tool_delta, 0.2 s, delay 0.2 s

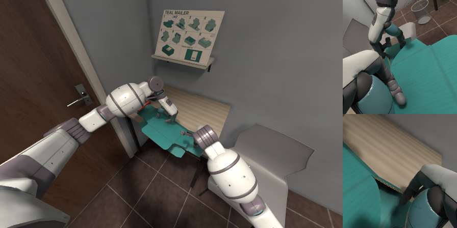R 164 623 406, -6 100 4, 44 -1 90, 30, tips 19 24 152, 21 96 154, 9 55 91. L -25 544 509, -15 99 6, -91 -16 38, 46, tips 21 12 152, 28 -55 144, 9 -54 87. Base. Head 18 44. Camera 1426, 0 69 73, 100 0 0

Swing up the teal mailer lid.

R498505504501500500503t502497501i501499501m500500500 L490492507499500500454t504427491i500501501m500500494 B501499499
